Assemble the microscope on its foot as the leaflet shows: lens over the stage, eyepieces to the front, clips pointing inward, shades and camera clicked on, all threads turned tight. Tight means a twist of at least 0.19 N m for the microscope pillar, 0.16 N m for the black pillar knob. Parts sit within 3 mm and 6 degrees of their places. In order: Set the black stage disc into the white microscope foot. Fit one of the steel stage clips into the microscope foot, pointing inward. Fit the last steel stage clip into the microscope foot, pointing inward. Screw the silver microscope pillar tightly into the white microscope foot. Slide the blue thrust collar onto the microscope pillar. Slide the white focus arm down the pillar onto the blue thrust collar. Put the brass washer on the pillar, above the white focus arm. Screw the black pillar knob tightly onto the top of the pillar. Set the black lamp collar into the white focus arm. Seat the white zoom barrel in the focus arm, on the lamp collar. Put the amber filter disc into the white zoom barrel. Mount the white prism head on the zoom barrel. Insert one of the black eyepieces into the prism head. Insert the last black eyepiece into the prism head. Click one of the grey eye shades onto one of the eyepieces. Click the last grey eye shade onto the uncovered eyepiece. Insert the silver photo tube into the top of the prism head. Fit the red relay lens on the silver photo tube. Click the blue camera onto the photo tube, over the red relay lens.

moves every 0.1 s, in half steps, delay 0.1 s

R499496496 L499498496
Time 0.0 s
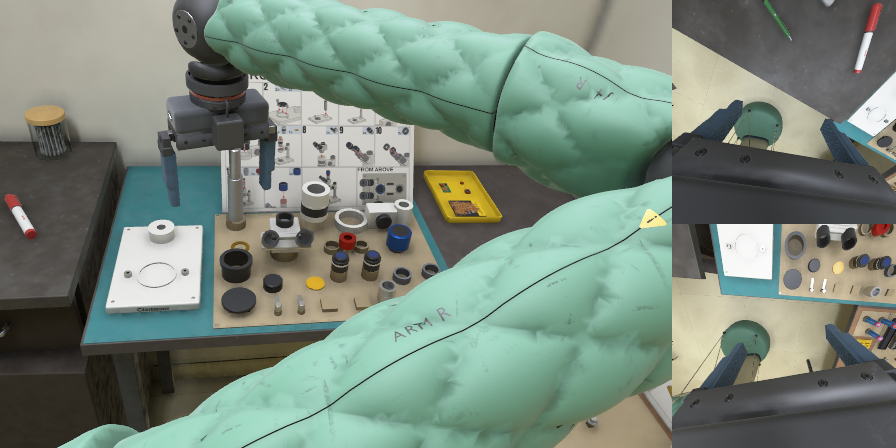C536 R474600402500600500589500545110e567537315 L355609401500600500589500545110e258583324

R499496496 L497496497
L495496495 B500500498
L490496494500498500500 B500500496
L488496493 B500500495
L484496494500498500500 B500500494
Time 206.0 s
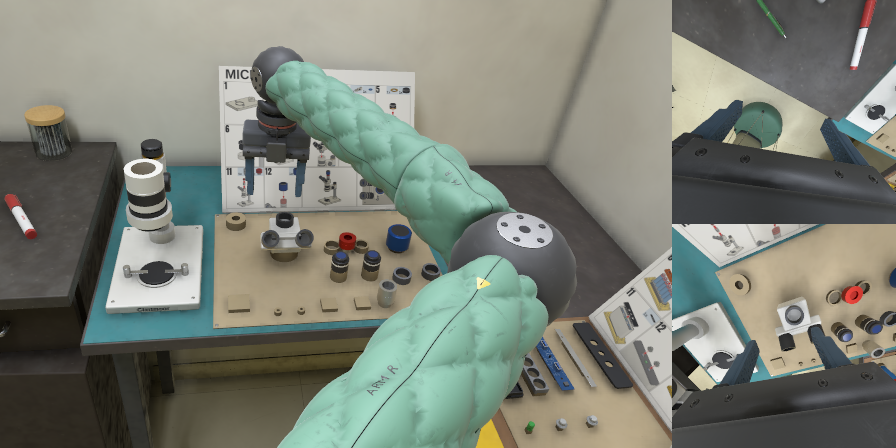C536 R489637459499600500600501509074e552581348 L357609401500600500590500543110e249589347

R509532504
R501516498
hold
hold
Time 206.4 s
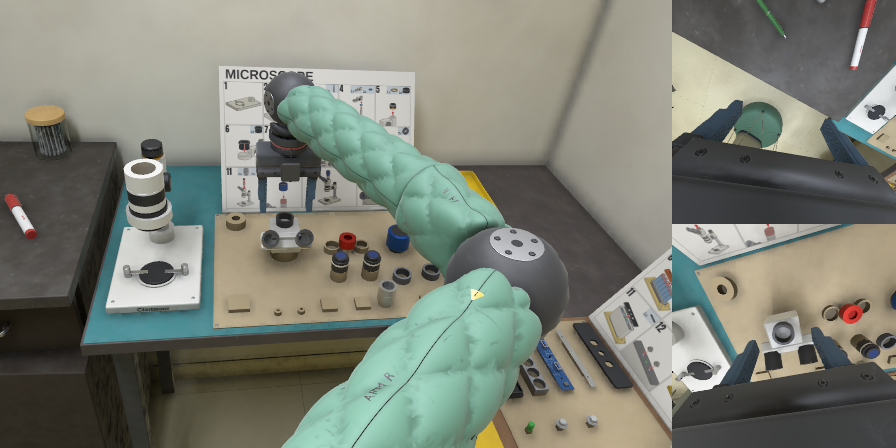C536 R493646461500600500599500516074e552585348 L357609402500600500590500543110e249588347

hold
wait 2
R498496499
hold
hold
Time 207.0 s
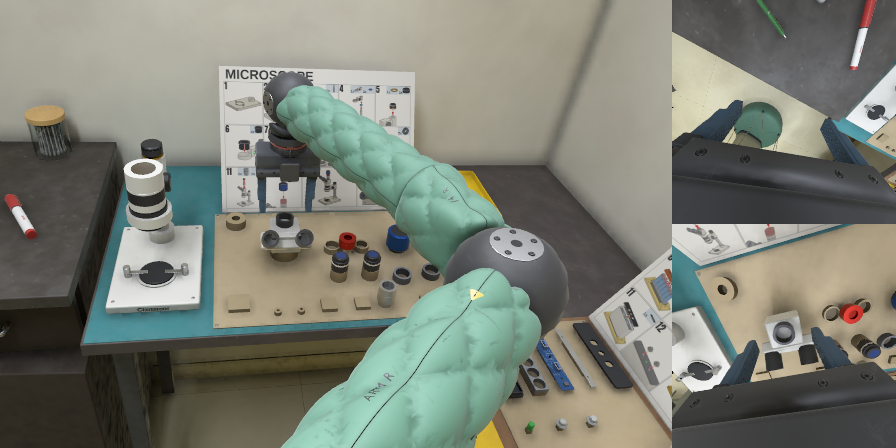C536 R493646461500600500599500516074e552585348 L357609402500600500590500543110e249588347

hold
R501506498
R500516498
R500530498
R500538498
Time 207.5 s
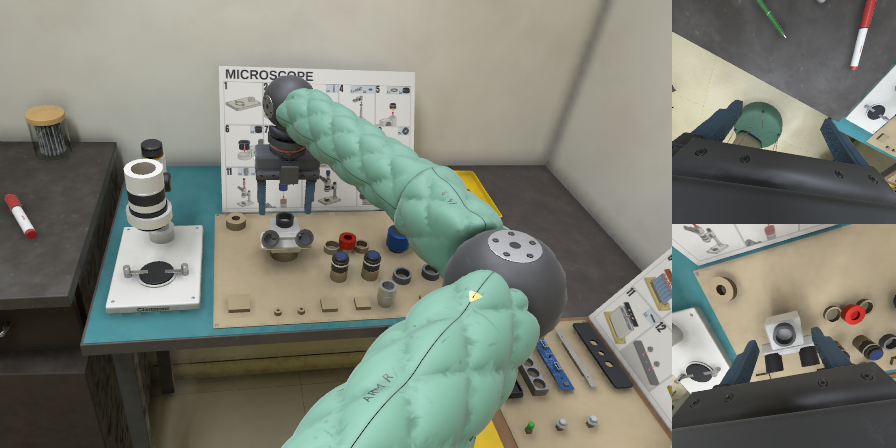C536 R492649461500600500599500516074e552587348 L357609402500600500590500543110e249588347

R499544496
R499542496e485526514
R500534498e484516512
R500518498e484514512
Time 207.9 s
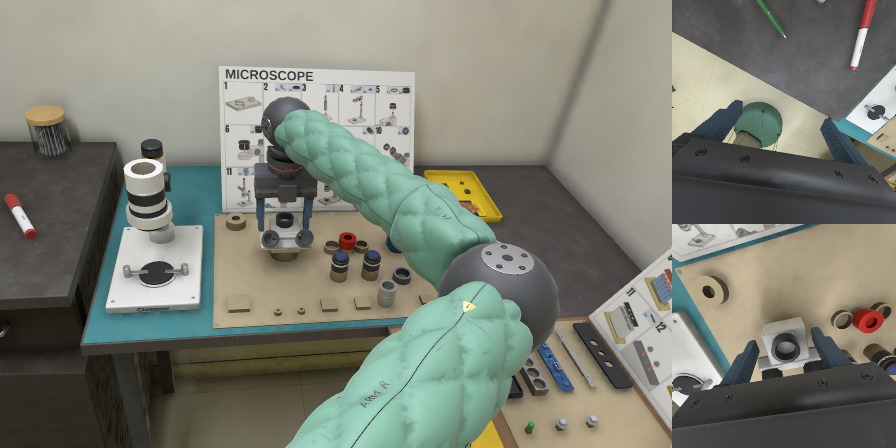C536 R492659461500600500599500516074e551591349 L357609402500600500590500543110e249588347

R500508498
R501500498
hold
R501496498500500500460
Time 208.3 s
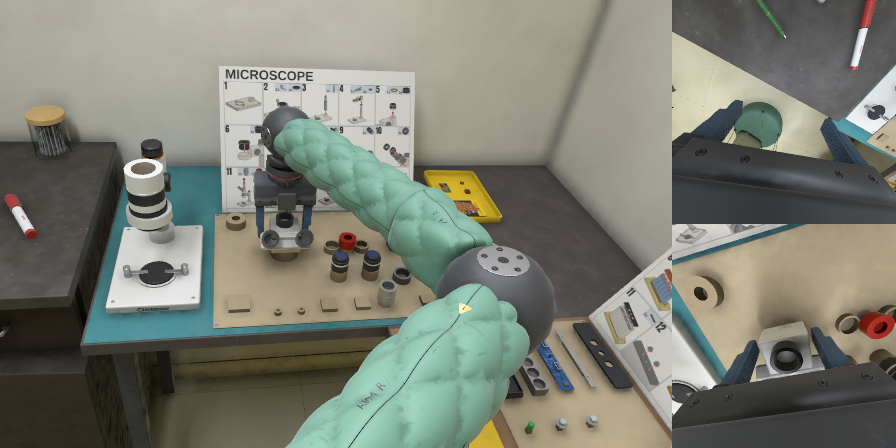C536 R492661461500600500599500516074e551592349 L357609402500600500590500543110e249589347

R500498498500500500460
R500498498500500500460
R500496498500500502460
R500496498500500502490
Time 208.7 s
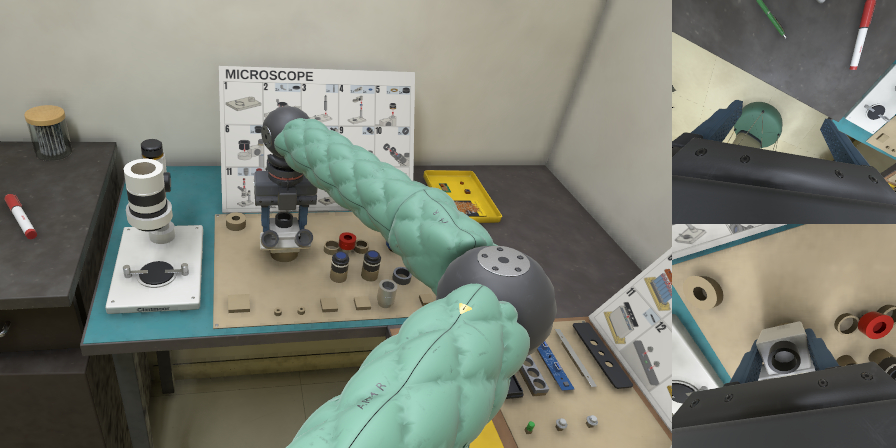C536 R492661461500600500599500516056e551592349 L357609402500600500590500543110e249589347

R500496498500500500490
R500496498500500500490
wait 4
R500484498
R499466496
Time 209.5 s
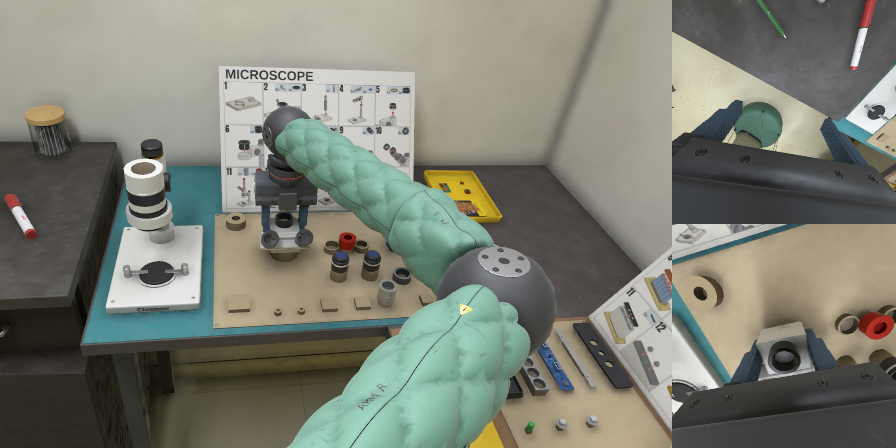C536 R492661461500600500599500516056e551592349 L357609402500600500590500543110e249589347

R499434496
R499410496e486466510
R495394495
R490388494
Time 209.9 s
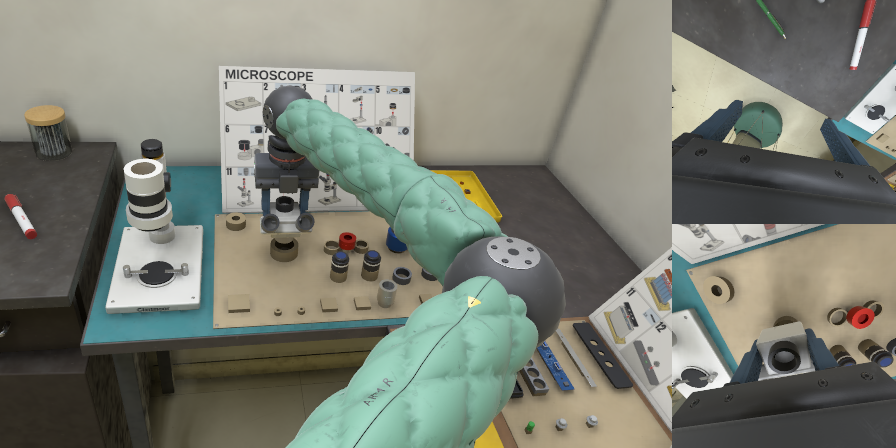C536 R492646461500600500599500516056e552584348 L357609402500600500590500543110e249589347

R478394487
R467402481e477460514
R462424480
R466442479
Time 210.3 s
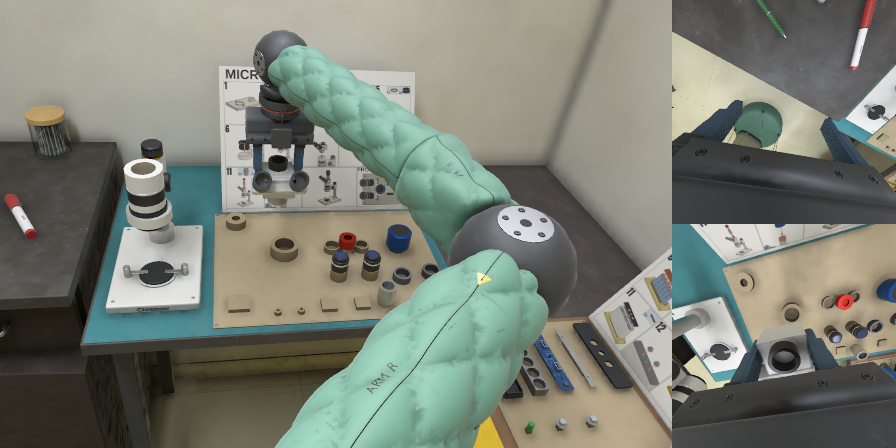C536 R486625458500600500599500516056e551575348 L357609402500600500590500543110e249588347

R476466485500500500500
R483476490
R476470485
R459456477
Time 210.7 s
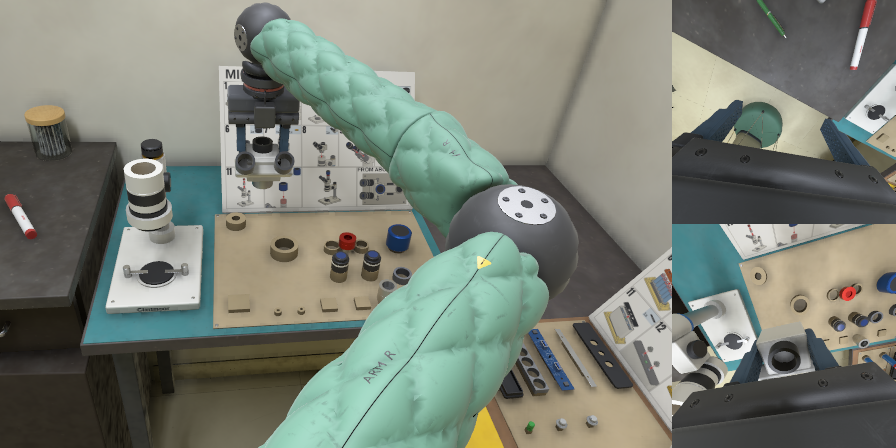C536 R482619456500600500599500516056e550573348 L357609402500600500590500543110e249588347

R441444467
R426438458502500501500e471474517
R417440454e467472518
R417444454e461478524
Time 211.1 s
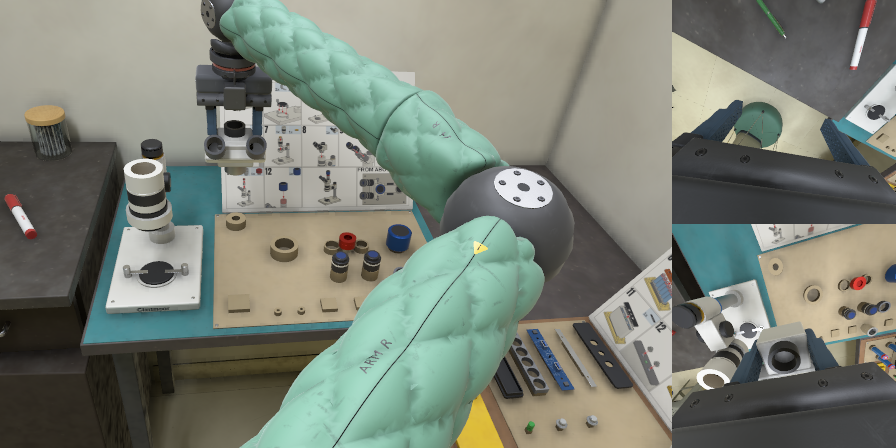C536 R467607448499600502599500516056e546566349 L357609402500600500590500543110e249588347

R411452454e459484525
R411462454500500502500e459484525
R414478453e461492524
R428492460e464500523
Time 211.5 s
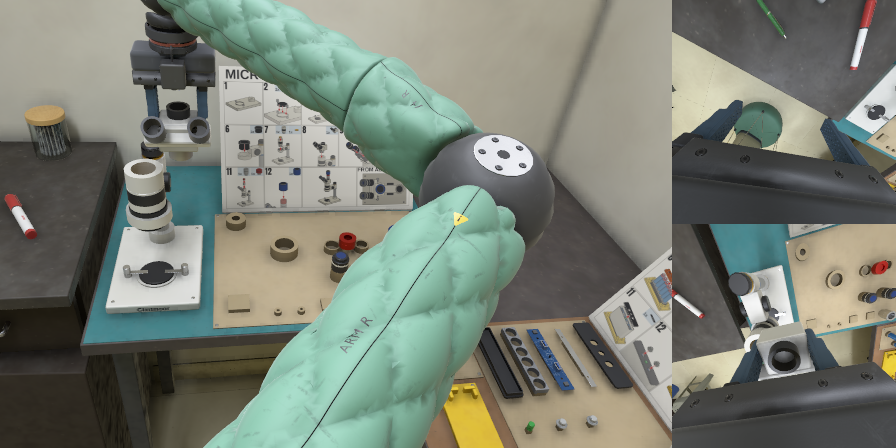C536 R447598439499600502599501516056e540561353 L357609402500600500590500543110e249588347

R457508475e474508519
R485518491
R501514498
hold
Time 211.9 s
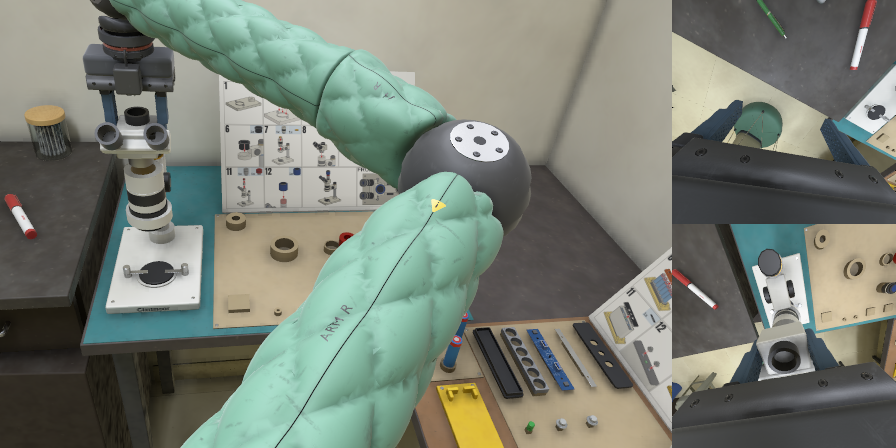C536 R439601435499600502599501516056e538562354 L357609402500600500590500543110e249588347

hold
hold
hold
hold
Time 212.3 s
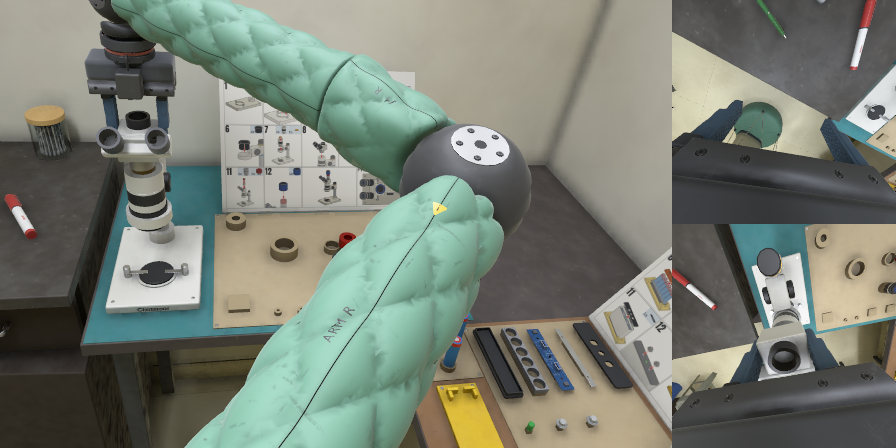C536 R439602435498600502599501516056e538562354 L357609402500600500590500543110e249588347

R504496499
R505496497
hold
hold
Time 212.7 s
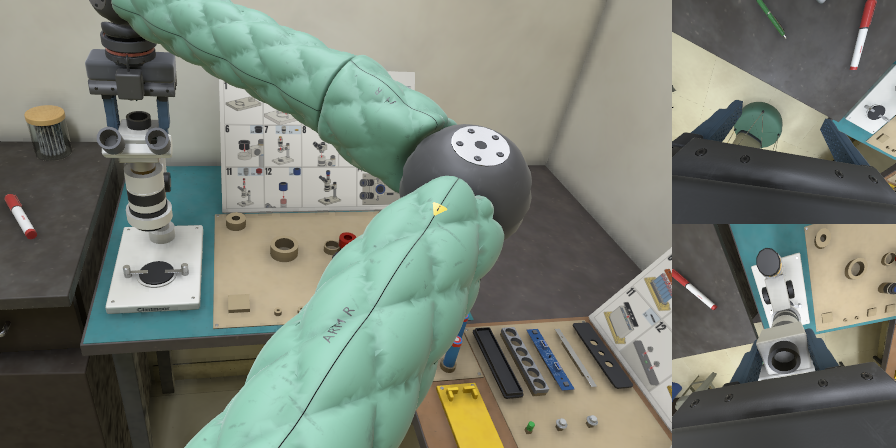C536 R439602435498600502599501516056e538562354 L357609402500600500590500543110e249588347

R501494498
hold
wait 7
R500496500
R498498500
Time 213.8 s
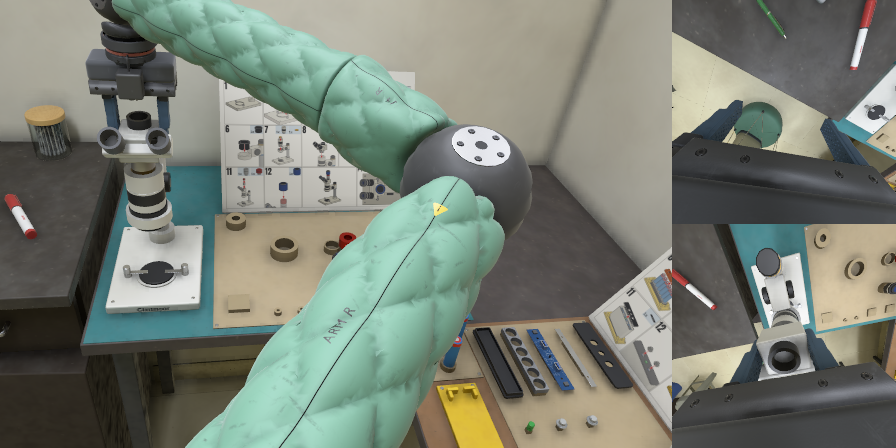C536 R439602435498600502599501516056e538562354 L357609402500600500590500543110e249588347

R500500500
R501502498
R503502497
R503500497
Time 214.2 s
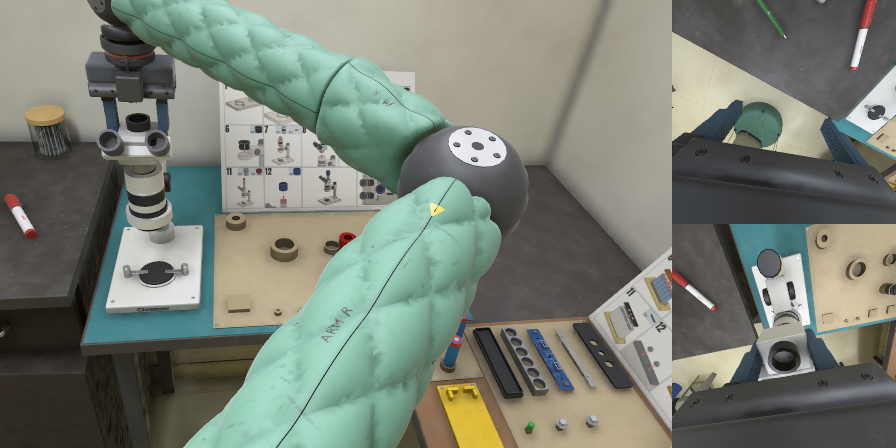C536 R439603435498600502599501516056e538563355 L357609402500600500590500543110e249588347

R501500498
R501502498
hold
hold
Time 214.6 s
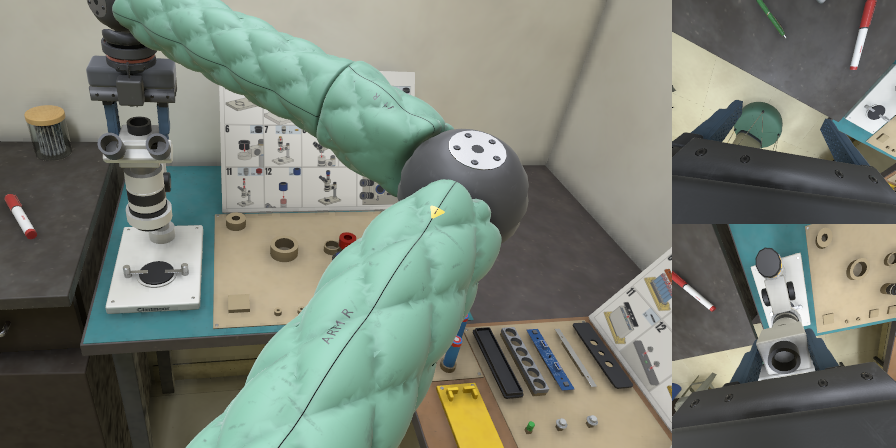C536 R439604435498600502599501516056e538564355 L357609402500600500590500543110e249588347

hold
R499504496
R497516497
R497516497
R500510498498502500500
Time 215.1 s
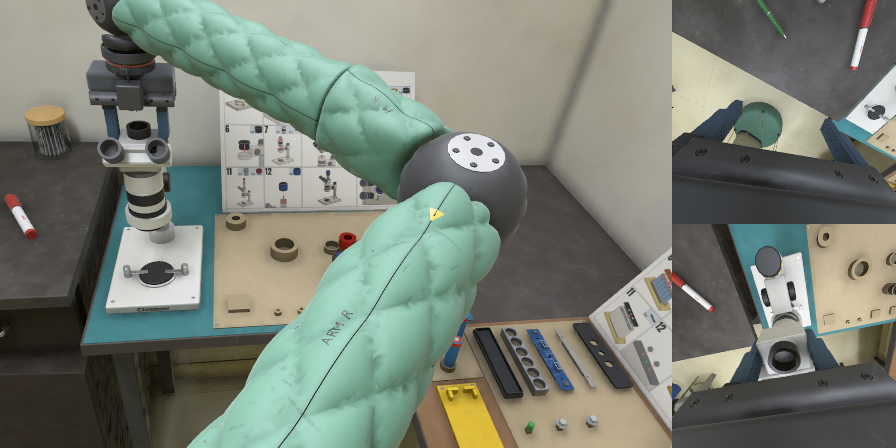C536 R438607435499600502599501516056e538565355 L357609402500600500590500543110e249588347

R501504498
R501498498500500500500
hold
hold
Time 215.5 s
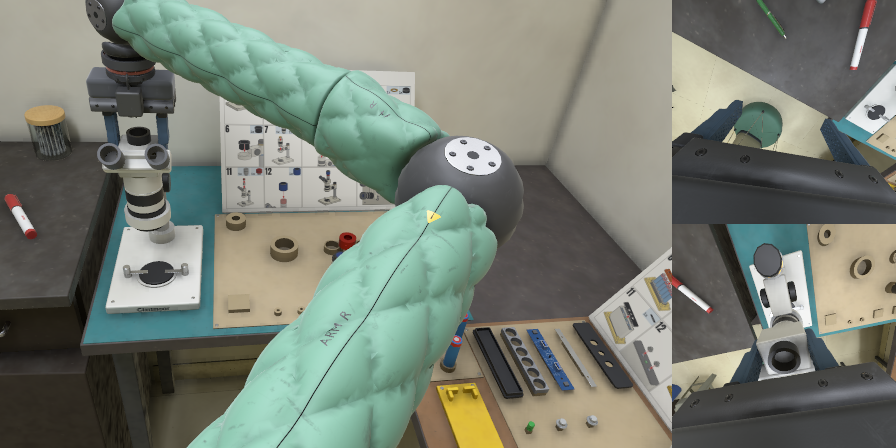C536 R438608435499600502599501516056e538566356 L357609402500600500590500543110e249588347

R501500498500500500512
hold
hold
R503498497
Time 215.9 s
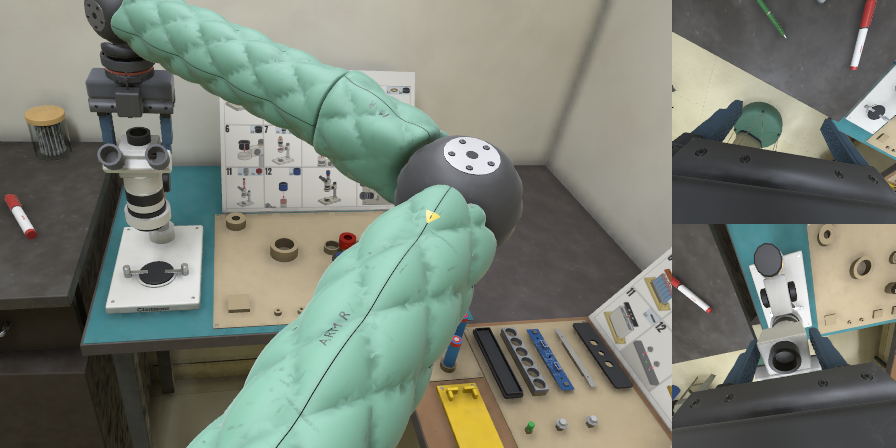C536 R438609435499600502599501516068e537566356 L357609402500600500590500543110e249588347

hold
hold
hold
R501484498
R501468498
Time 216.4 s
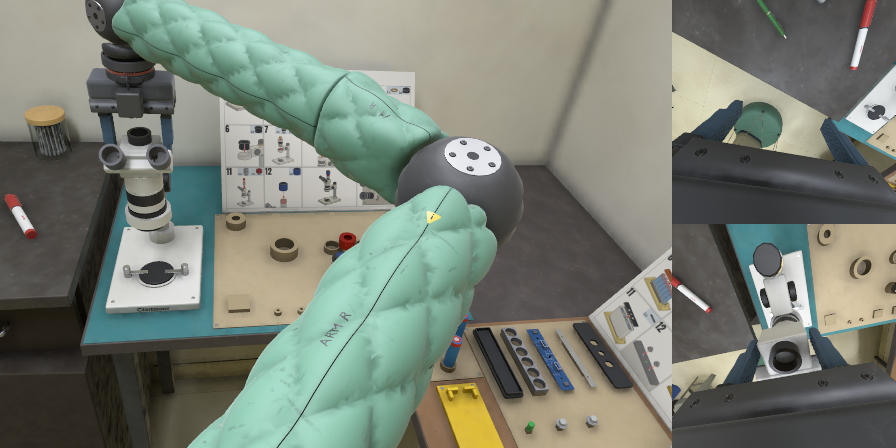C536 R438609435499600502599501516068e538566356 L357609402500600500590500543110e249588347

R503444495e486478503
R509424496500498500500e489470498
R533420498500494500500e499474494
R558434502500490500478e513484486
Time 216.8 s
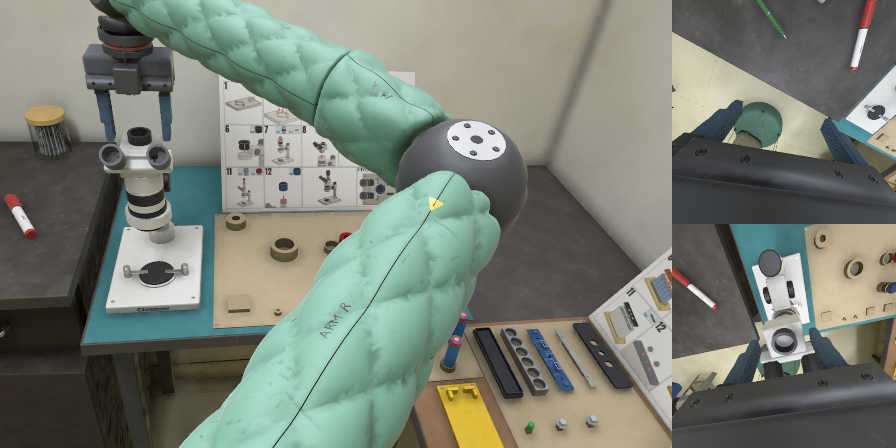C536 R440596435499600502599501517068e538559354 L357609402500600500590500543110e249588347

R567464504500488500500
R561494504500490500500
R540504503500494500500
R523504501500496500500
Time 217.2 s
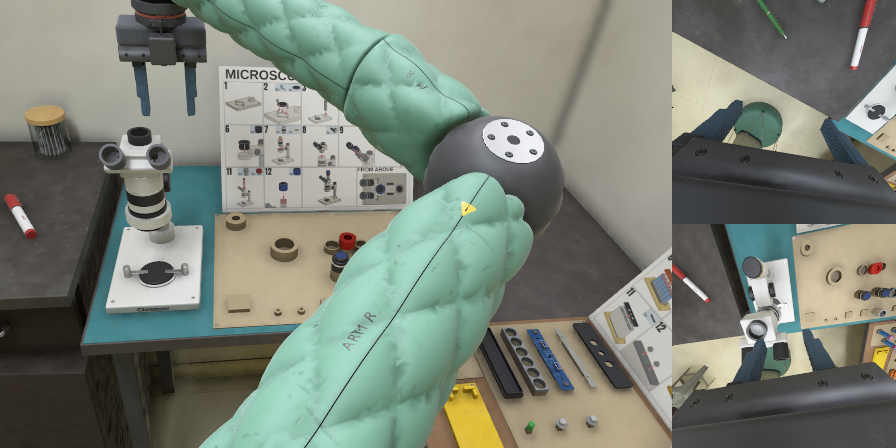C536 R453590436499600502597501525046e544559349 L357609402500600500590500543110e249588347

R531508501500494500500
R550516502500490500500
R571526503500488500500e529524485
R588536507500484498500e536530479
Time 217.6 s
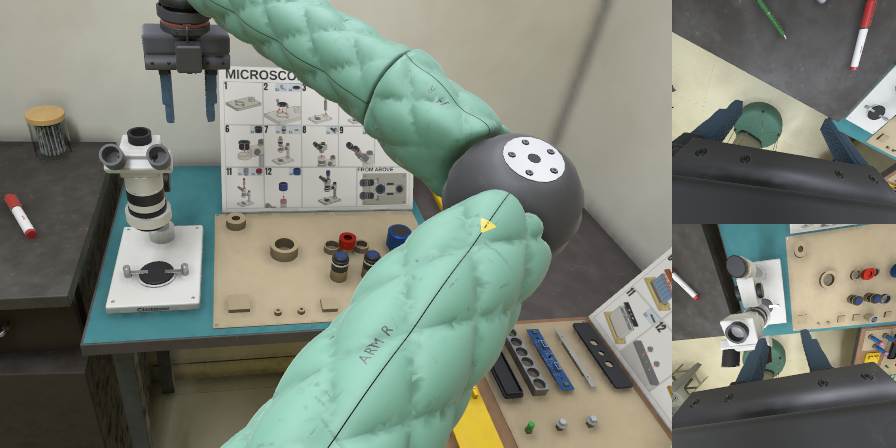C536 R461593437499600501595501531046e550562346 L357609402500600500590500543110e249588347

R595542508500482498500e536534479
R593548508500484500500e534536479
R588550507500484500500e532538480
R586554506500484500500e530540480
